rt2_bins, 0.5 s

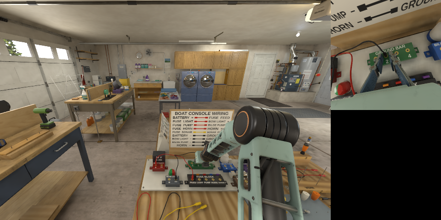R 661 -89 68, 61 -1 -79, -1 -100 1, 22. Base. Camera 13 136 683, 94 1 -34, 1 -100 0

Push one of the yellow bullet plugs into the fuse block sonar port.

0 124 128 139 128 130 130 207 128 128 128
